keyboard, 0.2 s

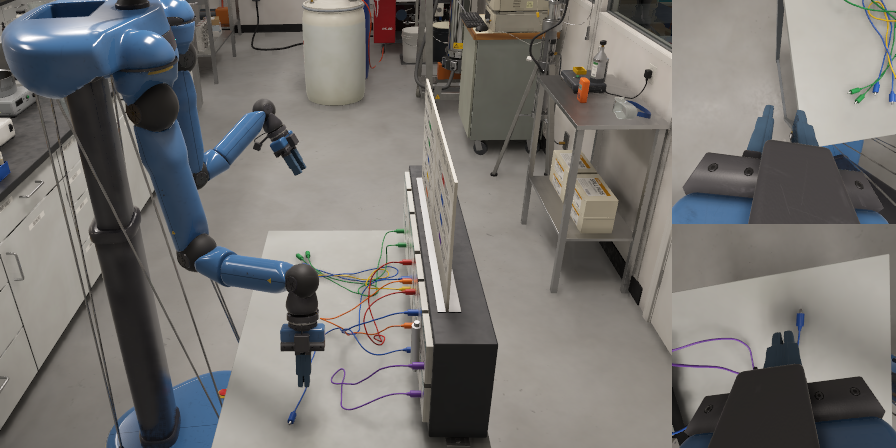R -97 996 1078, -1 93 -37, -100 -1 1, 3. L -147 891 1975, 47 87 -16, -33 1 -94, 28. Base. Camera 1094, -1 49 87, 100 3 0

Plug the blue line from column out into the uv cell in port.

R> a20 f23 s10 k2 e8 z4
